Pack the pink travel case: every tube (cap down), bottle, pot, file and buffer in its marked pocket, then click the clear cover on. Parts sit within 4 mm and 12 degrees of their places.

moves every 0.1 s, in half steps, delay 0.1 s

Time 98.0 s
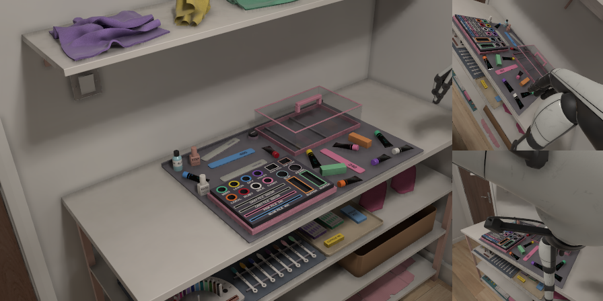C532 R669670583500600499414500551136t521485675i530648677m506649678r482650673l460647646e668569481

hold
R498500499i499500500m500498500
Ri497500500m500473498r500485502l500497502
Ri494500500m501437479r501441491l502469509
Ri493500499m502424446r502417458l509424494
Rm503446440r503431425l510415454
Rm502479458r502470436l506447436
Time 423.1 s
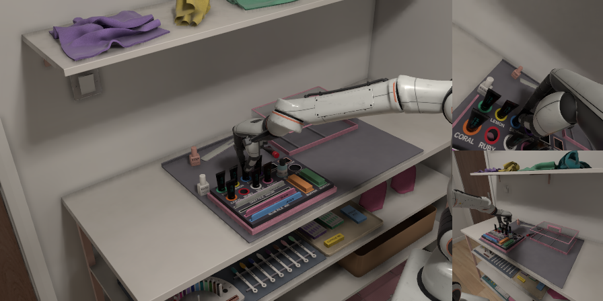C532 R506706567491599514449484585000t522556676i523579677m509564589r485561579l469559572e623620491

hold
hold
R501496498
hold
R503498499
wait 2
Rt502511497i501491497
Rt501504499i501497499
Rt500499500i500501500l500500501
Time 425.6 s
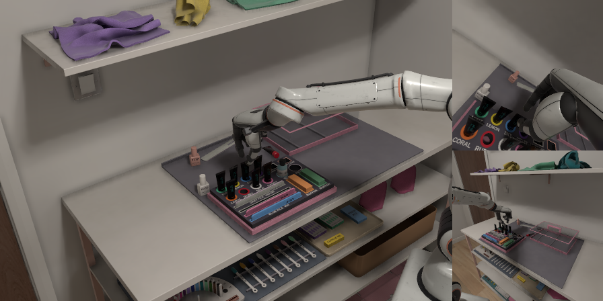C532 R506697567491599514449484585006t521547676i522587678m509561605r486558594l469556583e625620491

Ri501500500l501499501
Rl501499501
hold
R496498500500502500500t500496500i499504500
R474494493498516499500t500490500i499509500
R450490486498532499500t500487500i499512500
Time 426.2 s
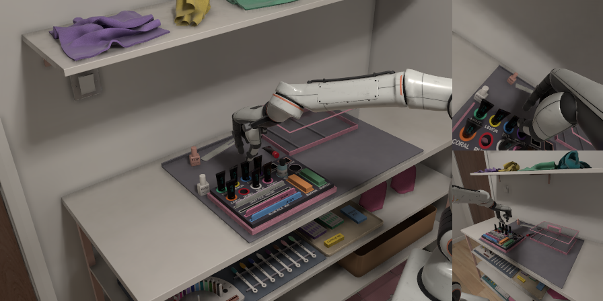C532 R505695567491599514450484585007t521546676i523587678m508562605r486558594l470555584e625620491

R431486479497544498500t500491500
R420486477497550498500
R421498480492548498500
R431514486488542497500
R441524493486538496500
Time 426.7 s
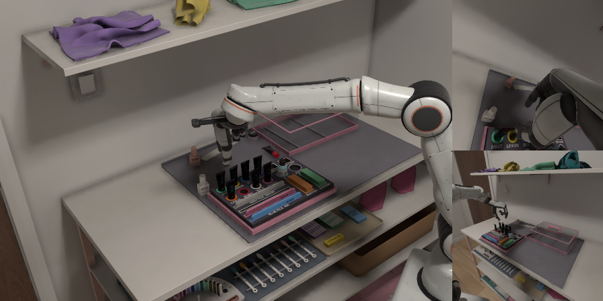C532 R488692562497599512486488598025t521534676i522599678m508562605r486557594l470555584e599628496

R455534496485528498500
R473538502487518499500
R490522505492510502500
hold
hold
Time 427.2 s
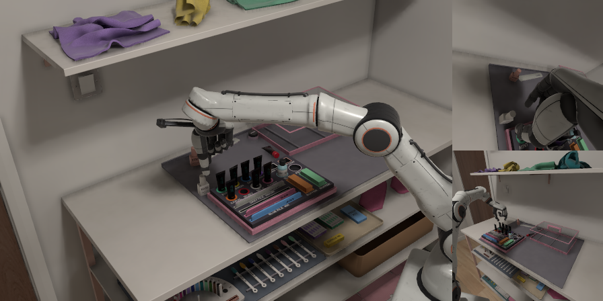C532 R477700561500600500510500600025t521534676i522599678m508562605r486558594l470555584e579642501

hold
R485522505500498500500
R473544507500496500500i499501500m501500500
R478554505
R492542502
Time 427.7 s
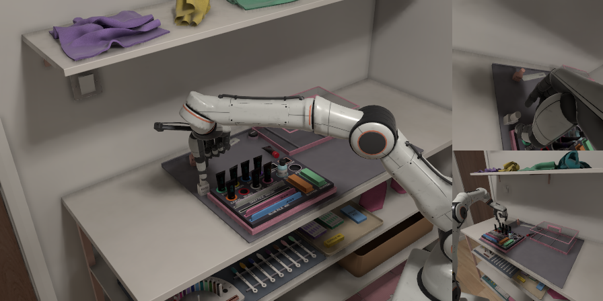C532 R474705562500600500508500600025t521534676i522599678m508562605r486558594l470555584e576644501

R502520501
R503506499
hold
hold
Rt500503500i499499500
Rt500505500i499496500
